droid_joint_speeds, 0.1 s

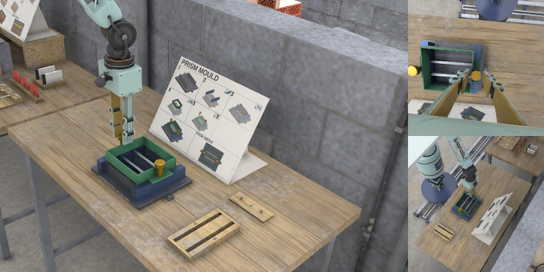R joints 19 34 113 0 33 -12, 685 -230 118, 0 0 -100, 13 99 0, 43. Torso joints 138. Base. Camera -119 -1275 912, 64 56 -52, 68 -73 5

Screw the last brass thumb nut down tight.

[0.00, -0.01, 0.03, 0.00, -0.06, -1.48, 0.76, 0.000, 0.000, 0.000, 0.00]
